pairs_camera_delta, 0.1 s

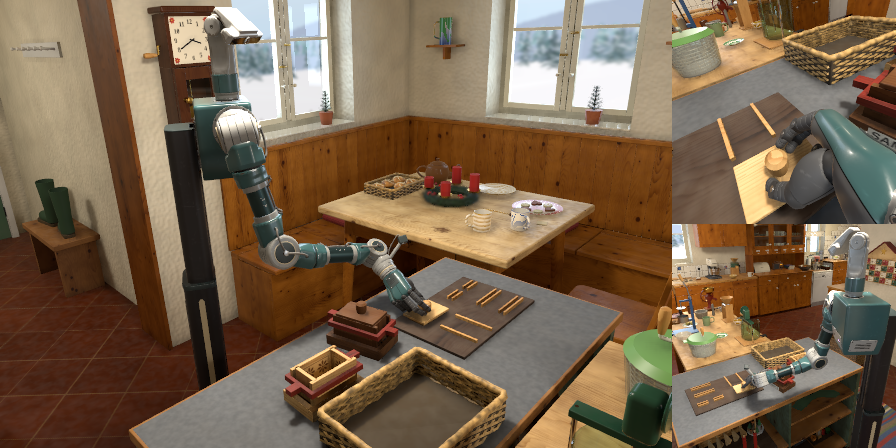R 265 244 1557, 74 65 20, -6 35 -93, 40, tips 15 19 124, 24 73 126, 7 75 125, -10 40 66, -21 39 60. Base. Camera 1632, -4 -94 -35

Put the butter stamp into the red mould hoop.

position x=+0 y=+0 z=+0 rotation rx=+0.1 ry=+0.0 rz=+0.0 grip=-8 thumb thumb_x=+0 thumb_y=+4 thumb_z=+0 index index_x=+0 index_y=-6 index_z=+0 middle middle_x=+0 middle_y=-5 middle_z=+0 ring ring_x=+0 ring_y=+0 ring_z=+0 little little_x=+0 little_y=+0 little_z=+0 | base forward=+0 left=+0 turn_left=+0.0
